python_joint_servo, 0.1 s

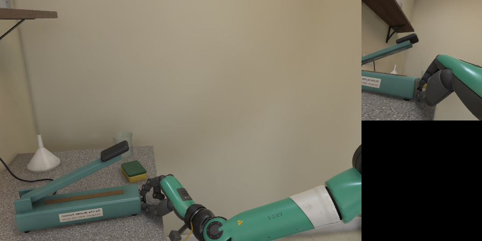R joints 15 30 34 -115 -51 150, 781 -351 34, 63 -57 -53, 1 -67 74, 8, tips 22 38 153, 24 78 155, 8 54 93. Camera 782 375 530, -13 -93 -34, -99 14 0
arm.servo_j([0.263, 0.523, 0.596, -2.014, -0.882, 2.622])
arm.gripper.move(0.008)
arm.move_thumb(0.022, 0.038, 0.153)
arm.move_index(0.024, 0.078, 0.155)
arm.move_middle(0.008, 0.054, 0.093)

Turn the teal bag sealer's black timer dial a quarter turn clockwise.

arm.gripper.move(0.000)
arm.move_thumb(0.022, 0.046, 0.151)
arm.move_index(0.025, 0.070, 0.152)
arm.move_middle(0.008, 0.054, 0.091)
